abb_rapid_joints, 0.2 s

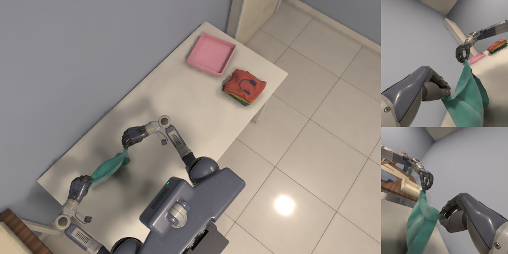R joints 34 24 -21 88 84 -83 -67, 512 -120 273, 27 61 -74, 30 68 67, 0, tips 16 42 122, 21 56 125, 4 53 124, -12 50 121, -28 53 109. L joints 51 27 -42 90 91 -75 -66, 508 127 274, 29 -60 -74, -32 67 -67, 0, tips 16 -41 126, 22 -50 126, 4 -51 127, -12 -47 121, -28 -49 109. Torso joints 667. Base. Camera -78 91 1747, 26 -32 -91, -74 -67 2
T_ROB_R: MoveAbsJ [34.2,24.4,-20.5,88.2,84.3,-83.0,-67.0], vmax, fine, tool0;
T_ROB_R: g_MoveTo 0.0;
T_ROB_R: Set_thumb [15.6,42.1,122.4];
T_ROB_R: Set_index [20.9,56.3,125.2];
T_ROB_R: Set_middle [4.2,53.4,124.4];
T_ROB_R: Set_ring [-12.1,50.4,121.1];
T_ROB_R: Set_little [-28.0,52.9,109.0];
T_ROB_L: MoveAbsJ [50.8,26.8,-41.8,90.3,90.9,-75.3,-66.0], vmax, fine, tool0;
T_ROB_L: g_MoveTo 0.0;
T_ROB_L: Set_thumb [16.2,-41.3,126.0];
T_ROB_L: Set_index [22.0,-50.4,125.7];
T_ROB_L: Set_middle [4.1,-50.6,127.2];
T_ROB_L: Set_ring [-12.1,-46.9,121.2];
T_ROB_L: Set_little [-28.1,-49.2,109.1];
Set_torso [666.8];
Set_base [0.0,0.0,0.0];

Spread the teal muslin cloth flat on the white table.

T_ROB_R: MoveAbsJ [35.3,24.2,-22.1,87.9,84.8,-82.4,-67.6], vmax, fine, tool0;
T_ROB_R: Set_thumb [16.5,47.8,120.4];
T_ROB_R: Set_index [21.0,51.1,123.2];
T_ROB_R: Set_middle [4.2,52.9,124.3];
T_ROB_R: Set_little [-28.0,52.8,109.0];
T_ROB_L: MoveAbsJ [50.8,26.5,-41.8,90.0,90.9,-75.2,-66.7], vmax, fine, tool0;
T_ROB_L: Set_thumb [16.3,-58.8,120.1];
T_ROB_L: Set_index [20.6,-42.0,123.2];
T_ROB_L: Set_middle [4.3,-43.8,124.0];
T_ROB_L: Set_ring [-12.1,-46.8,121.1];
T_ROB_L: Set_little [-27.9,-49.7,109.1];
Set_torso [674.7];
Set_base [0.0,-0.1,0.0];
